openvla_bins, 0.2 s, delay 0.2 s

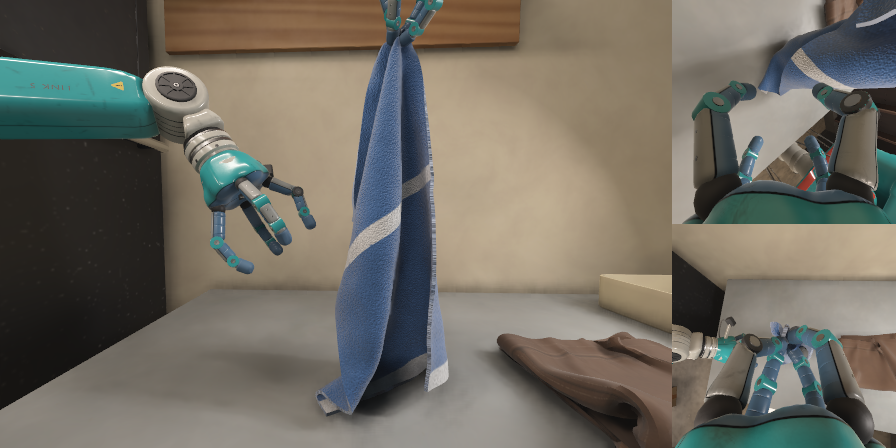R 79 -250 321, -16 71 68, 67 59 -46, 5, tips 0 -4 120, 14 0 122, 0 14 124, -4 0 127. L -73 23 317, 59 81 -1, 75 -55 38, 80, tips 0 47 123, 46 0 123, 0 -46 123, -46 0 123. Base. Head 0 3. Camera 1038, 0 -100 -5

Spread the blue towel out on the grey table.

128 128 128 128 128 128 0 128 128 128 128 128 128 128 128 128 128 128 128 130 128 141 123 116 110 163 128 128 128 128 128 128 128 128 128 128 128 128 128 128 128 128 128
